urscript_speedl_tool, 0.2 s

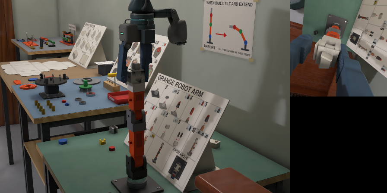R -7 230 1008, 0 100 0, 89 0 46, 52. Base. Camera 567, 0 27 96, 100 0 0

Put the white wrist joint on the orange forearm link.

speedl(in_tool([0.000, 0.000, 0.000, 0.00, 0.00, 0.00]), a=5)
rq_move(107)
set_base([0.000, 0.000, 0.00])
